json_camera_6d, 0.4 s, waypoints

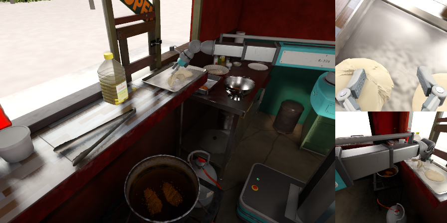R 28 -242 1125, -64 61 47, 5 -58 82, 70. Camera 1628, 0 -82 -57
{"arm": {"position": [0.028, -0.242, 1.125], "rotation": [-0.763, -0.549, -0.341, 0.050, -0.576, 0.816], "gripper": 0.070}}

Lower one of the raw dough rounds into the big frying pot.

{"arm": {"position": [0.029, -0.245, 1.124], "rotation": [-0.746, -0.565, -0.353, 0.048, -0.574, 0.817], "gripper": 0.070}}
